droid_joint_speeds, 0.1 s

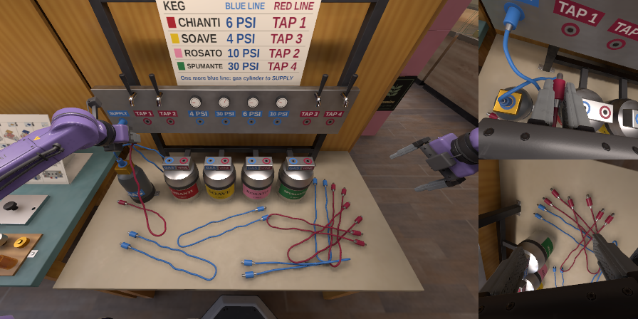R joints 108 96 87 106 65 104 43, 456 -477 333, 31 14 -94, -85 -41 -34, 94. L joints 98 79 87 111 -91 -68 -119, 594 367 324, 67 -4 -74, 5 -99 9, 17. Torso joints 765. Base. Head 1 48. Camera 129 1 739, 67 1 -74, 1 -100 0

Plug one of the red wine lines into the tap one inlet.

[0.00, 0.01, 0.00, 0.01, 0.00, 0.00, 0.00, 0.00, -0.11, -0.33, -0.06, -0.37, -0.55, 0.42, -0.09, 1.00, 0.001, 0.000, 0.000, 0.00, 0.00, 0.00]
